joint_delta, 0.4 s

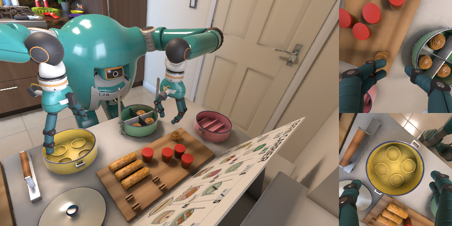R joints 138 96 -98 131 -72 83 110, 394 -263 906, 0 0 -100, -65 76 0, 126, tips 0 -75 145, 12 74 146, -12 74 146. L joints 125 51 -77 101 -79 89 -81, 491 48 901, 2 -1 -100, -93 -37 -2, 34, tips 0 26 146, 12 -25 147, -12 -25 147. Torso joints 356. Camera 862 -325 1283, -58 58 -57, 64 76 12

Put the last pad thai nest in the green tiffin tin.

Rt500500500i500500500m500500500 L479497495429487509370501t500500501i500501500m500500500
